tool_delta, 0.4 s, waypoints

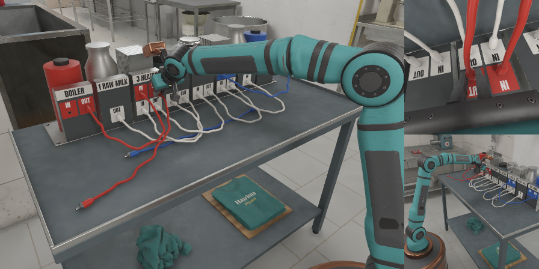R -158 445 1062, -42 71 56, -80 0 -60, 16. Camera 568, 1 51 86, 100 -2 0

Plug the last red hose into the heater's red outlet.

R488500513500498500484
